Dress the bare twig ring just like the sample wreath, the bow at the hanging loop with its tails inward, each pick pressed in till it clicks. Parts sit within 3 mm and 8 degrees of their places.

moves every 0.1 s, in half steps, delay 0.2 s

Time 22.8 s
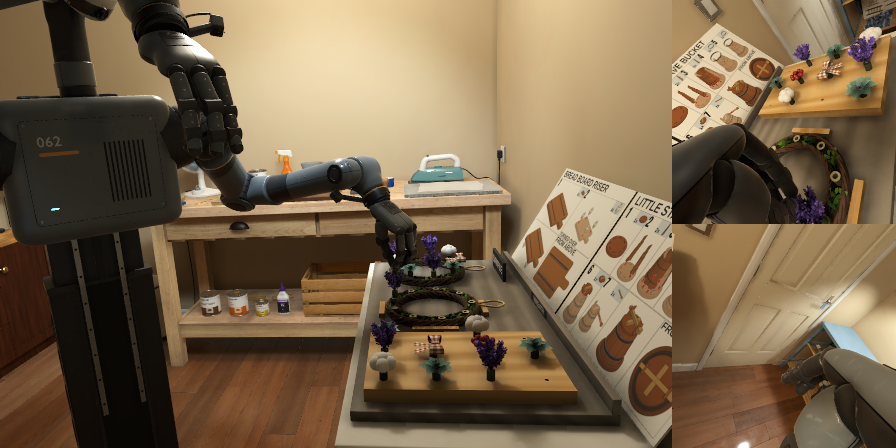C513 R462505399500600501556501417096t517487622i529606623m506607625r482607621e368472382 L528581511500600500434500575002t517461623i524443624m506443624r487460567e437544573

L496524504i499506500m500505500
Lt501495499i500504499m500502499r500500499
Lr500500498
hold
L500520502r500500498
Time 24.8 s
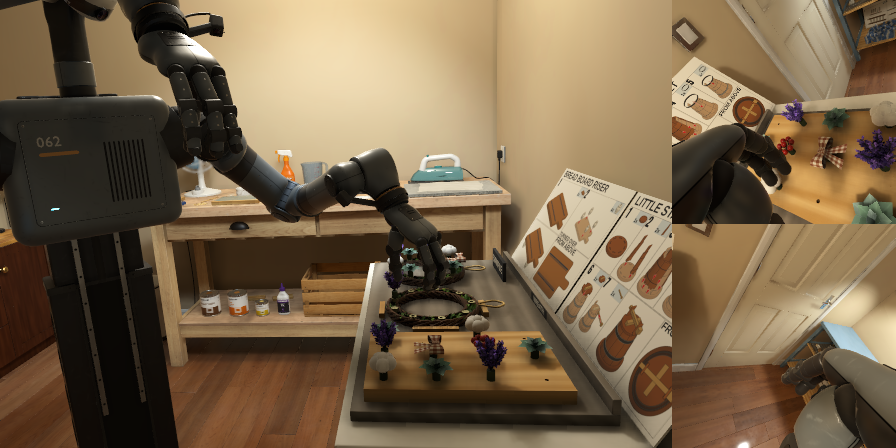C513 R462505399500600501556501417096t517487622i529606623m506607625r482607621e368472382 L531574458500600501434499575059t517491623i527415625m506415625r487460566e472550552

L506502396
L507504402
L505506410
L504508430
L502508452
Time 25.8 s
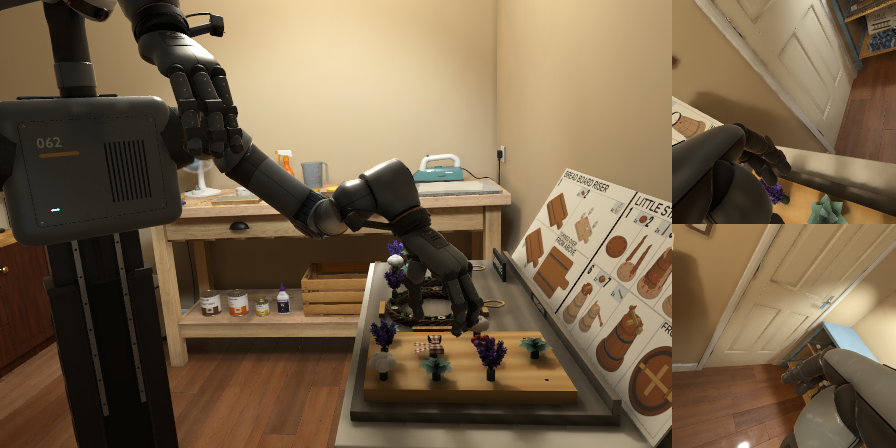C513 R462505399500600501556501417096t517487622i529606623m506607625r482607621e368472382 L533576424500600500434500575059t517491623i527415625m506415625r487460566e486553524

L498518496
L496538494500502500500
L496558496
L498570498
L500568500
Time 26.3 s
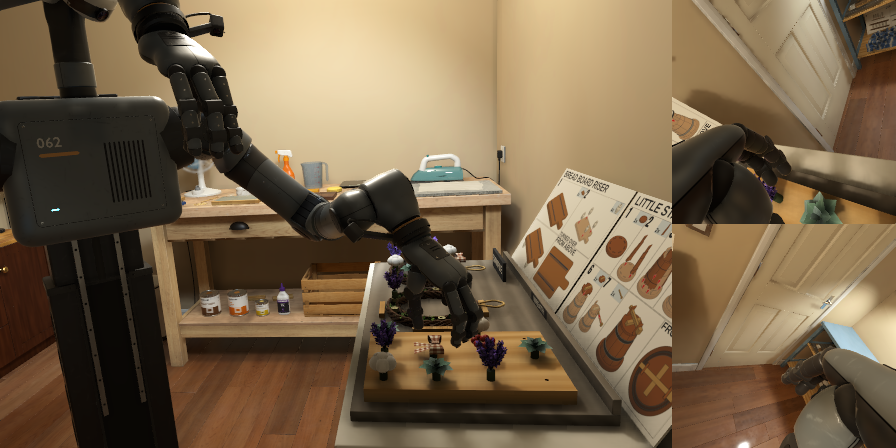C513 R462505399500600501556501417096t517487622i529606623m506607625r482607621e368472382 L532584423500600500435500576059t517491623i527415625m506415625r487460566e484555524

L500558502
L500540502
L498524500
L498512500
hold
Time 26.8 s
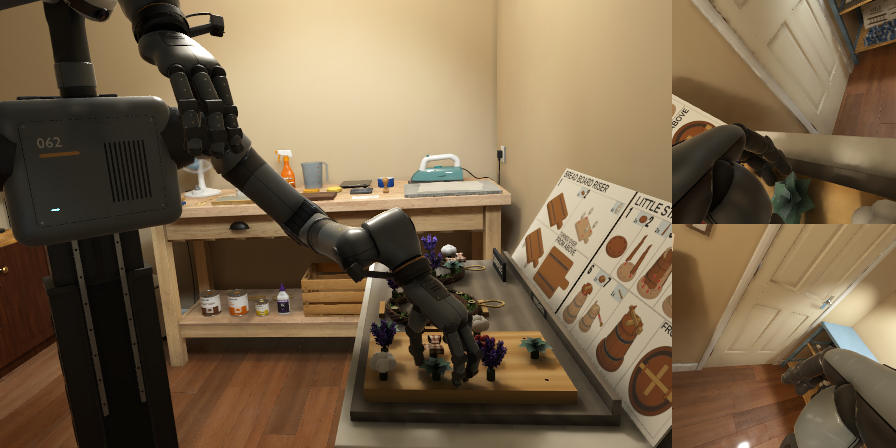C513 R462505399500600501556501417096t517487622i529606623m506607625r482607621e368472382 L532597423500600500435500576059t517491623i527415625m506415625r487460566e481558525

hold
Lt500497500i500502500m500502500
Lt500491500i499508500m500508500
Lt500487500i499512500m500512500
Lt500488500i499512500m500512500
Lt500490500i499511500m500512500
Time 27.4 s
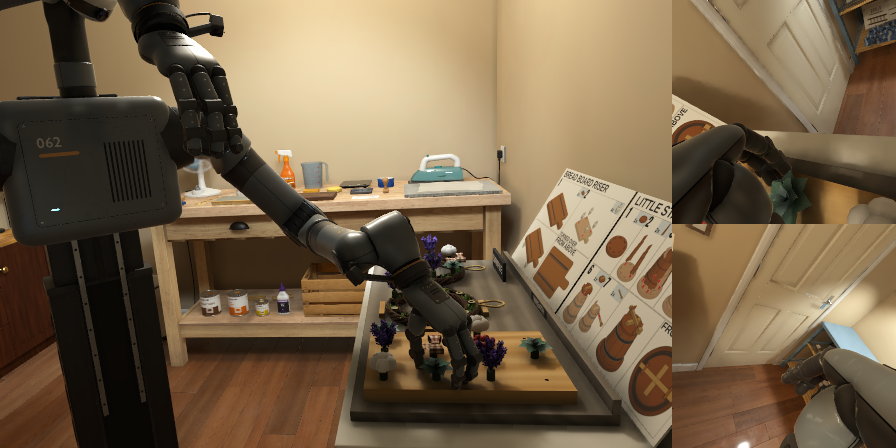C513 R462505399500600501556501417096t517487622i529606623m506607625r482607621e368472382 L532597423500600499435501576045t517483624i526422625m506421625r487460566e481558525

Lt500495499i500504499m500503499
Lt501486497i499507498m500505498r500500497
Lt503478493i499512497m500507496
L500502500r500500497
Lt502484495i499515497m500508498r500500497
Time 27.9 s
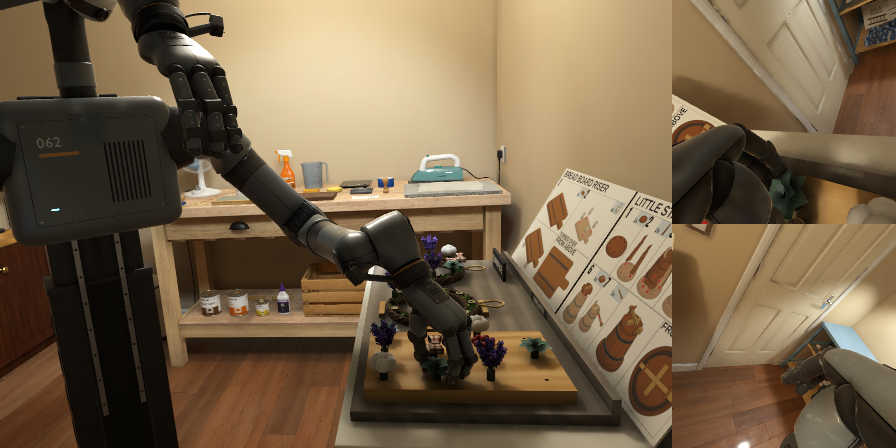C513 R462505399500600501556501417096t517487622i529606623m506607625r482607621e368472382 L532597423500600500435500576026t517473623i526429624m506432623r487460565e481558525

Li499517496r500500497
Lt501489498i499517496m500505500r500500497
Lt502487497i499517496m500504499r500500497
L500500502
L500486500t502489497i499511498m500503499r500499498
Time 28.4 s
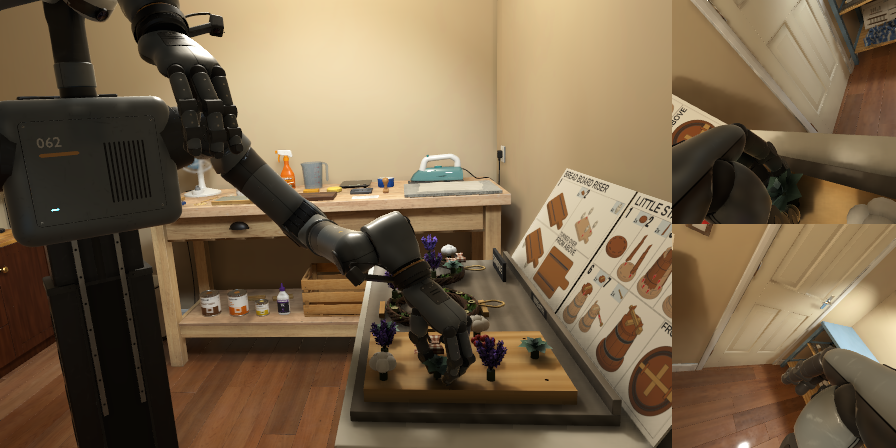C513 R462505399500600501556501417096t517487622i529606623m506607625r482607621e368472382 L532597423500600500435500576012t517466621i525433624m506440621r487460560e481558525

L500468502t502494499i499508499m500501501r500499498
L500448508t501498500i500506499m500499501
L501438518t501502501i500504499m500497501r500499499
L504442546t500503501i500503499m500496501
L505456578t500504501i500501500m500495502r500499500
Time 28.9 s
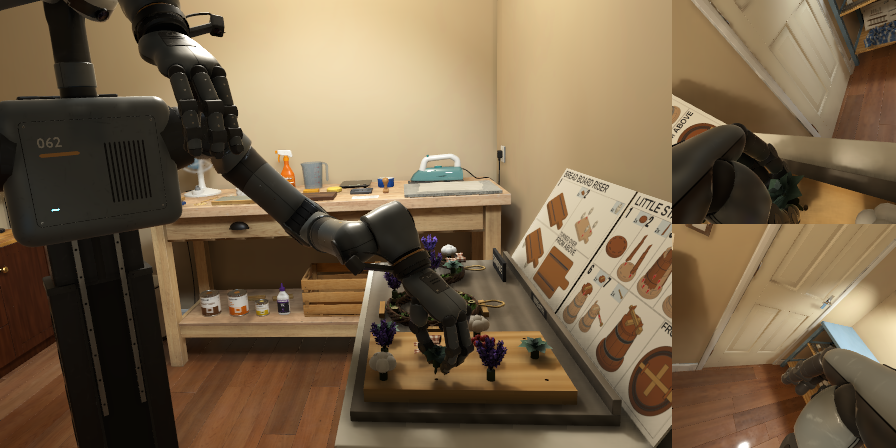C513 R462505399500600501556501417096t517487622i529606623m506607625r482607621e368472382 L532588425500600500435500576012t517466622i525436624m506440622r487458557e482556526

L507470598t500501501i500502501m500498502r500500501
L508480608t500501501i500501501m500499501r500500503
L506486610i500501500r500501504
L506490610r500501504
L508494608r500501503
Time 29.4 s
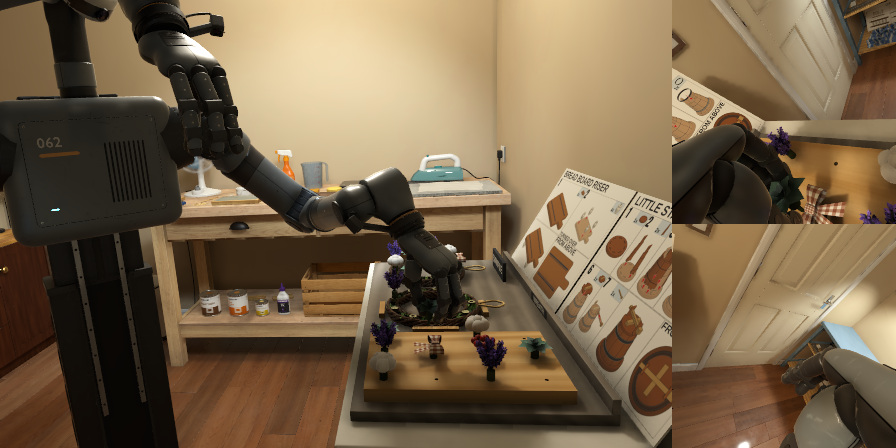C513 R462505399500600501556501417096t517487622i529606623m506607625r482607621e368472382 L534580448500600499434500575019t516471623i525436625m506436624r487458559e476551547

L508496610m500499500r500501502
L508498610t501500500r500500502
L508500612r500500502
L508500612
L508500610t500499500
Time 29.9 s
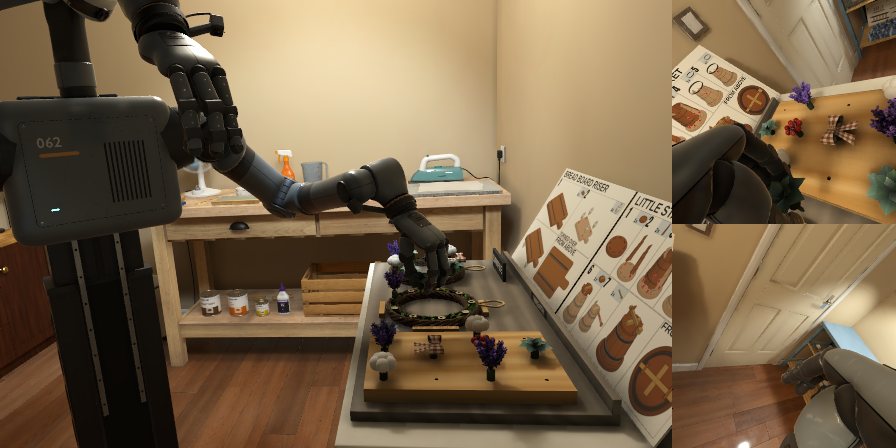C513 R462505399500600501556501417096t517487622i529606623m506607625r482607621e368472382 L537579481500600499434501575020t517472624i525436625m506436624r487459563e461546565

L508500610r500500501
L508500610
L506506604
L505512594t500499500
L506520570i500501500
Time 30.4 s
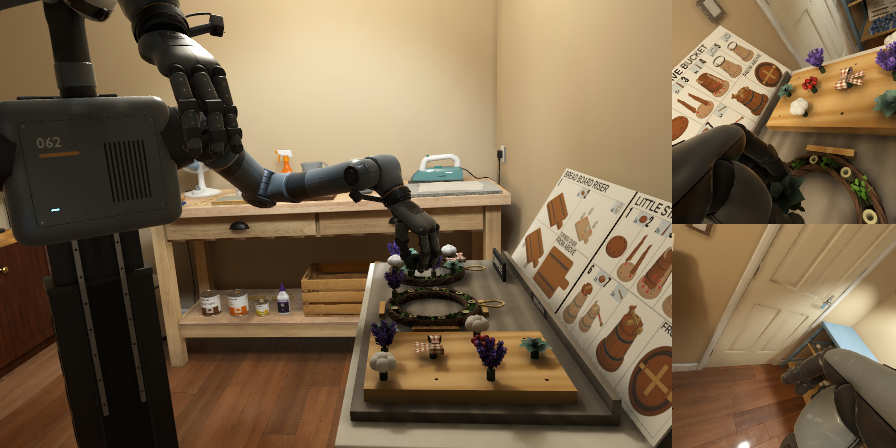C513 R462505399500600501556501417096t517487622i529606623m506607625r482607621e368472382 L539580507500600500434501575020t517472624i525436625m506435624r487459565e448541574

L504524544
L501518520
Li500501500
hold
hold
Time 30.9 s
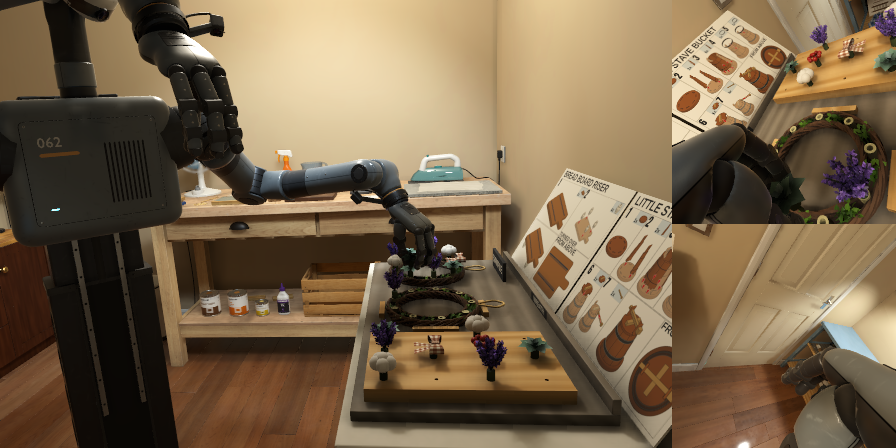C513 R462505399500600501556501417096t517487622i529606623m506607625r482607621e368472382 L540585521500600500434500575021t517473624i525435625m506435624r487459565e444540575

L500514500
L502528500
L502540500
L500542500
L500536500500502500500
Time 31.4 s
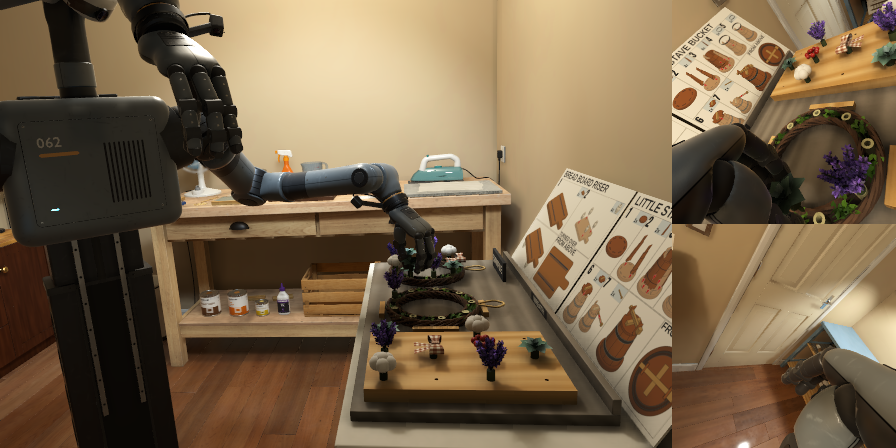C513 R462505399500600501556501417096t517487622i529606623m506607625r482607621e368472382 L540588521500600500434500575021t517473624i525435625m506435624r487459565e444542574

L500526502
L498520502
L498518502
hold
hold
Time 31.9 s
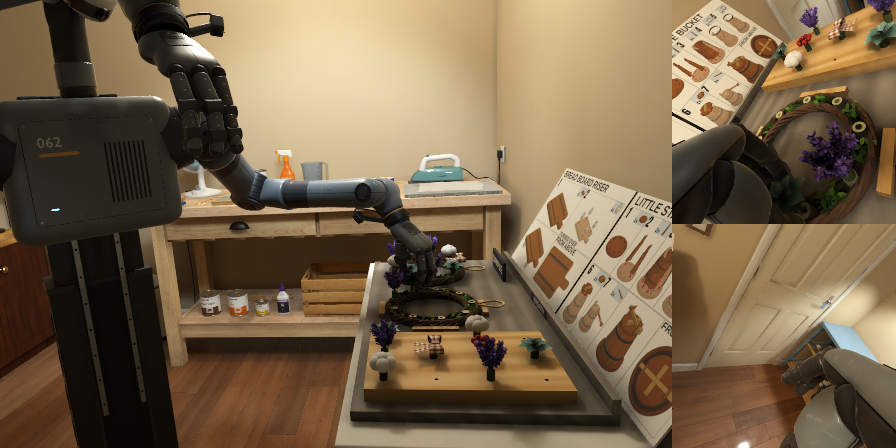C513 R462505399500600501556501417096t517487622i529606623m506607625r482607621e368472382 L540597521500600500435500576021t517473624i525435625m506435624r487459565e443544573

hold
L498500500t500499500i500501500
Lt500499500i500501500
Lt500501500i500499500m500499500
Lt500502500i500498500m500498500
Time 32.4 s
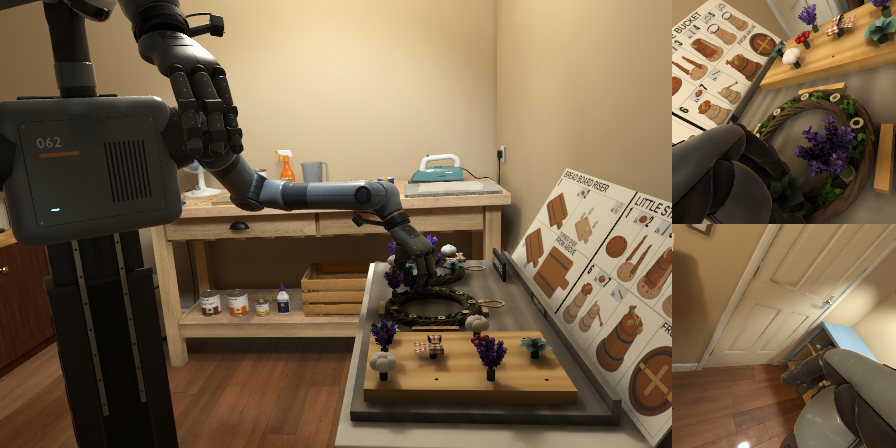C513 R462505399500600501556501417096t517487622i529606623m506607625r482607621e368472382 L540597521500600500435500576022t517473624i525434625m506435624r487459565e443544573

Lt500503500i500497500m500497500
Lt500503500i500497500m500496500
Lt500507500i501492500m500491501r500500501
Lt500511500i501488500m500488501
Li501491499m500490500
Lr500500501
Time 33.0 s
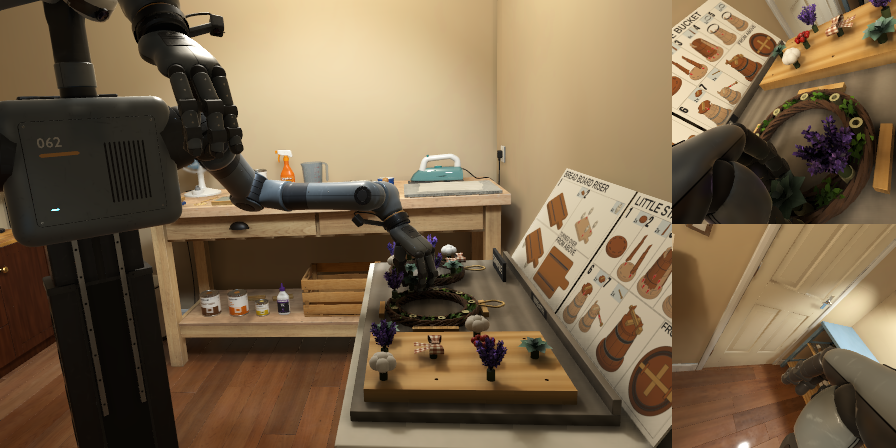C513 R462505399500600501556501417096t517487622i529606623m506607625r482607621e368472382 L540598521500600500435500576044t516483624i526422625m506423625r487459566e443544573

hold
hold
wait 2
L498490500t501503499i500497500m500497500
L492474500
L490462502e492482512
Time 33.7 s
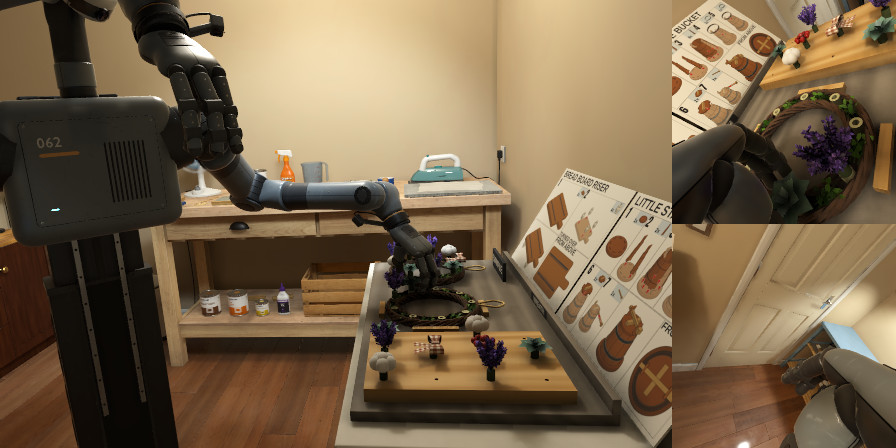C513 R462505399500600501556501417096t517487622i529606623m506607625r482607621e368472382 L540596521500600500435500576053t517488624i527419624m506419624r487459566e443544573

L494458500t500501500e496480512
L498466500t500493500i499506500m500506500
L500480500t500487500i499512500m500511500
Lt500487500i499512500m500512500
Lt500490500i499511500m500512500
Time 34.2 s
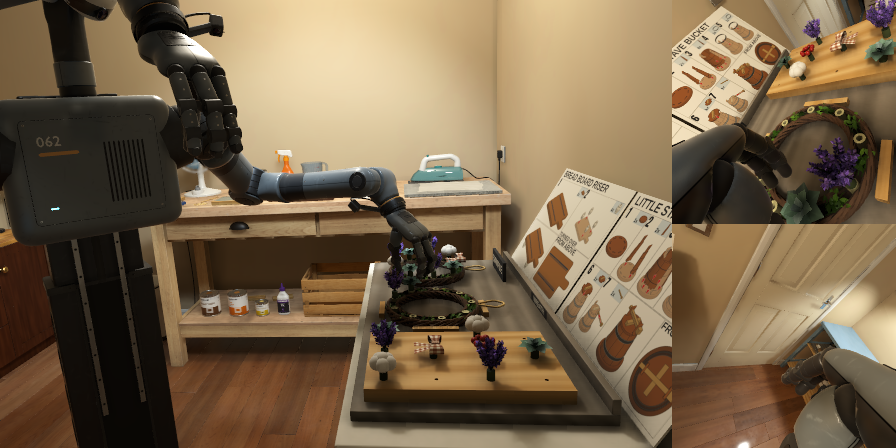C513 R462505399500600501556501417096t517487622i529606623m506607625r482607621e368472381 L539588521500600500435500576039t517481623i526426624m506425624r487459566e442540575

Lt500491500m500510500
Lt500493500m500505500
Lt500498500i500504500m500503500
Lt500498500
Lt500496499m500503499
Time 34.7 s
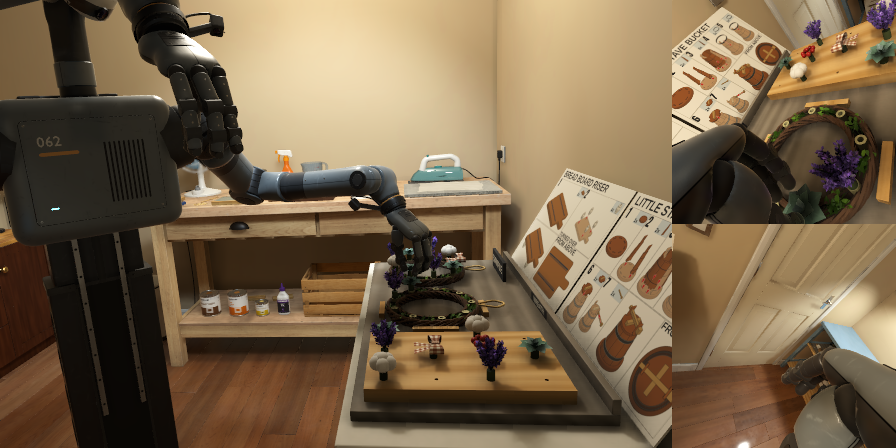C513 R462505399500600501556501417096t517487622i529606623m506607625r482607621e368472381 L539588521500600500435500576019t517471623i525435624m506436624r487459566e442540575

Lt500498500i500503500m500503500
Lt500495499i500503499m500503499
Lt502482494i499510497m500508497r500500498
Lt500500501i500500501m500500501r500501500
Lt500494498i500503499m500503499r500500499
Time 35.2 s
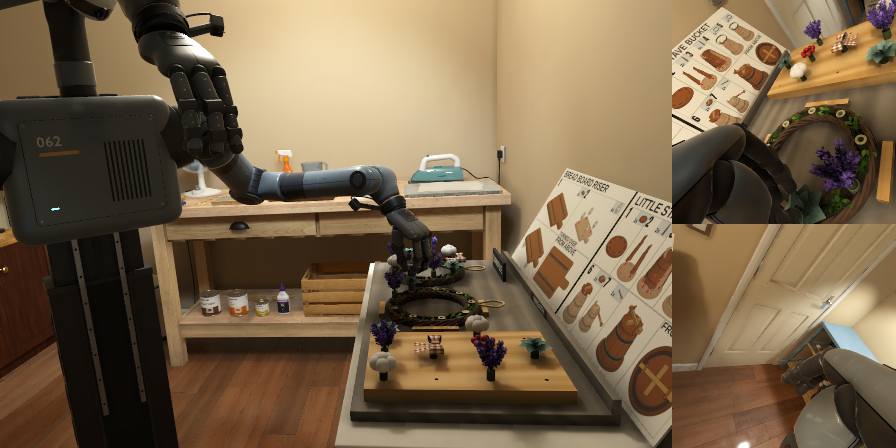C513 R462505399500600501556501417096t517487622i529606623m506607625r482607621e368472381 L539588521500600500435500576005t517463622i525441623m506441623r487459566e442540575

Lt499509503i500497501m500497502r500500501
L500506500t499501502i500503501m500503501r500500501
L498516500i500501501
L496522502t500497500i500504500m500505500
L494522504t500494500i499505500m500505500
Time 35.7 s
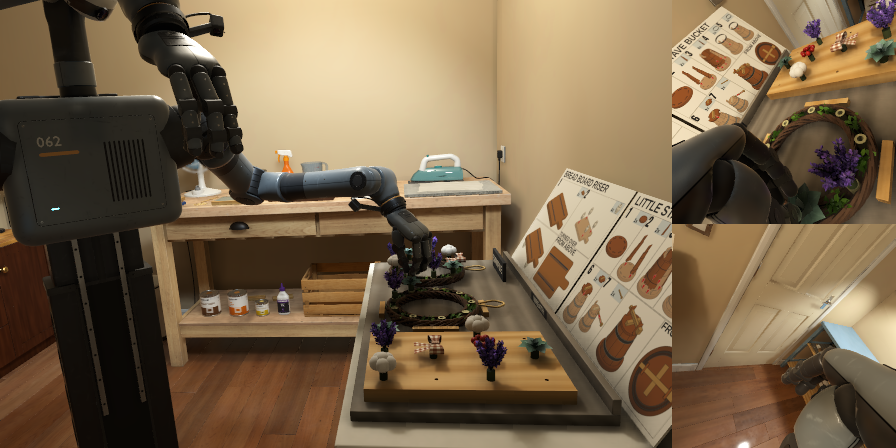C513 R462505399500600501556501417096t517487622i529606623m506607625r482607621e368472381 L539590521500600500435500576004t517464624i524443625m506443625r487460567e442541575

L494524506m500504500
Lt500496499i500501500m500501500
Lt501494497i500502498m500501498r500500499
Lr500500498
hold
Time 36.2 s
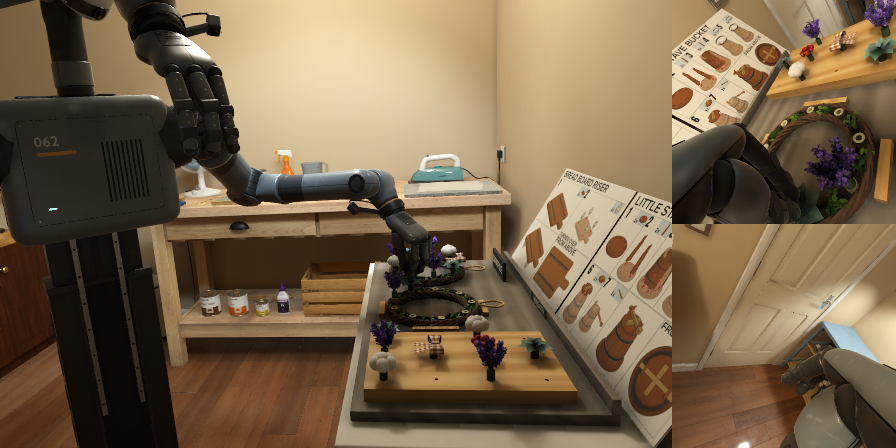C513 R461505399500600501556501417096t517487622i529606623m506607625r482607621e368472381 L538590521501600499435502576000t517461624i524445624m506449623r487460566e442541575

L500506500r500500498
L502486496t501496499
L499462484t500502500i500496501m500495501
L493440470t500516502i501485502m500484503r500500501
L484442445t500528501i502474501m500473502r500500503
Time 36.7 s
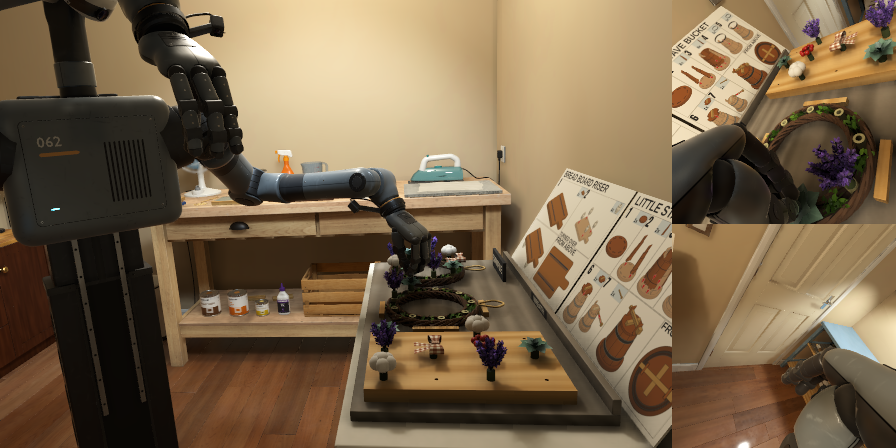C513 R462506399500600501556501417096t517487622i529606623m506607625r482607621e368472382 L538587520500600500435500576000t517459622i524446624m506447623r487460564e442540575

L477454421500502500500t500526500i502479500m500479500
L477470405500504500500i501485499m500484499
L475482401t500507500
L474488399500502500500m500496500
L472492397500504500500
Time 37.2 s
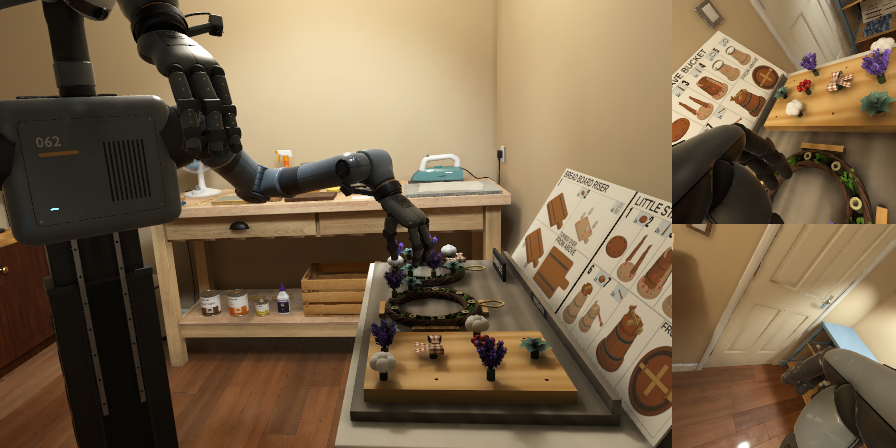C513 R462505399500600501556501417096t517487622i529606623m506607625r482607621e368472382 L532575497500600500436500577054t517489623i527418625m506418624r487460567e449540574

L470496397
L472498399500502500500
L472498397498504500500
L474500399
L472502399
